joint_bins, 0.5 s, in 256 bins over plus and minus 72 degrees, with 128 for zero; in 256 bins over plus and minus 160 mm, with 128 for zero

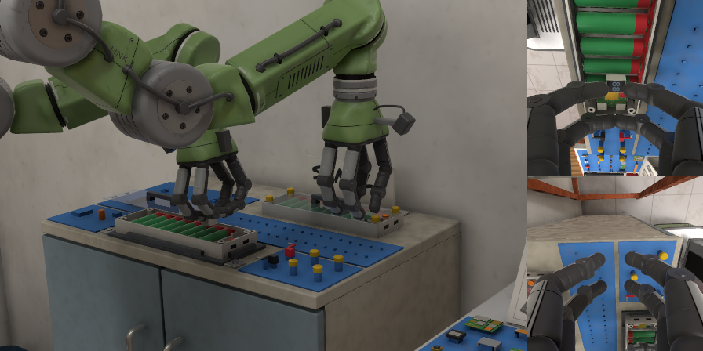R joints 14 -15 55 71 125 142 -68, 460 -291 89, 0 0 -100, -100 1 0, 21, tips 18 -18 147, 18 18 147, -18 18 147, -18 -18 147. L joints -36 -4 31 80 143 126 -8, 406 -77 45, 0 -16 -99, 100 -1 0, 14, tips 18 15 132, 18 -15 131, -18 -6 128, -18 7 128. Torso joints 808. Base. Camera -505 -939 427, 74 63 -24, 64 -77 -4

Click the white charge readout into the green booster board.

128 128 128 128 128 128 128 42 128 128 128 128 128 128 128 128 128 128 128 128 121 135 124 122 131 122 138 0 128 130 129 128 126 129 128 126 129 128 129 128 128 128 128 128
